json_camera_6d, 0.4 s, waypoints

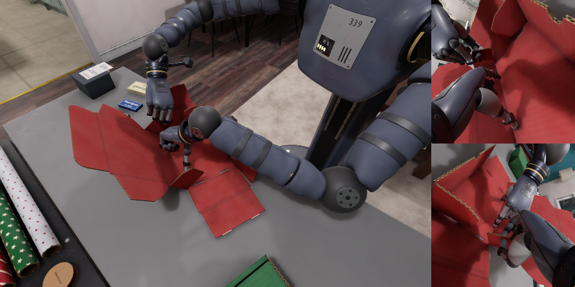R -170 -65 685, -26 75 60, 41 65 -64, 0, tips 16 37 106, 19 51 108, 7 45 63, -10 43 56, -22 42 51. L -116 40 653, -24 78 58, 55 60 -58, 73, tips 15 13 123, 15 -106 123, 6 -44 74, -10 -40 66, -21 -39 59. Base. Camera 526, -5 -66 -75
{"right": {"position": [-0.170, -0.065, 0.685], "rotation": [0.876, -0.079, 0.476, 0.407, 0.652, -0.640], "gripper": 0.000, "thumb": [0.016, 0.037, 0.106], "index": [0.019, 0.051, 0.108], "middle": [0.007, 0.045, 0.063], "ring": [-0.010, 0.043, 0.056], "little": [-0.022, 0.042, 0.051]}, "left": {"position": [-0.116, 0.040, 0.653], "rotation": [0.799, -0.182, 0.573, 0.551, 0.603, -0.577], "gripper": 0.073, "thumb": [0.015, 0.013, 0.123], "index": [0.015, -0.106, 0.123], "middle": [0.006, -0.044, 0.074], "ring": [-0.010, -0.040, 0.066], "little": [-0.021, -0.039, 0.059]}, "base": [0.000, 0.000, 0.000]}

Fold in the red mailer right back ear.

{"right": {"position": [-0.149, -0.061, 0.707], "rotation": [0.877, -0.090, 0.472, 0.410, 0.653, -0.637], "gripper": 0.000, "thumb": [0.020, 0.052, 0.097], "index": [0.023, 0.036, 0.096], "middle": [0.007, 0.045, 0.063], "ring": [-0.010, 0.042, 0.056], "little": [-0.021, 0.041, 0.051]}, "left": {"position": [-0.110, 0.036, 0.646], "rotation": [0.809, -0.183, 0.559, 0.549, 0.576, -0.606], "gripper": 0.065, "thumb": [0.015, 0.013, 0.123], "index": [0.020, -0.092, 0.127], "middle": [0.006, -0.044, 0.074], "ring": [-0.010, -0.040, 0.066], "little": [-0.021, -0.039, 0.059]}, "base": [0.000, 0.000, 0.000]}
